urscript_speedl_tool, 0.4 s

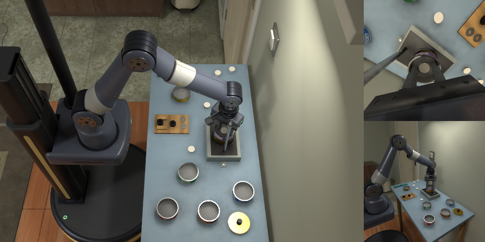R 169 1189 721, 0 100 0, -80 0 61, 36. Base. Camera 1284, 1 84 54, 100 -1 0

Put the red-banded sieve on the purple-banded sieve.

speedl(in_tool([-0.002, -0.001, -0.012, 0.00, 0.00, 0.00]), a=5)
rq_move(162)
set_base([0.000, 0.000, 0.000])
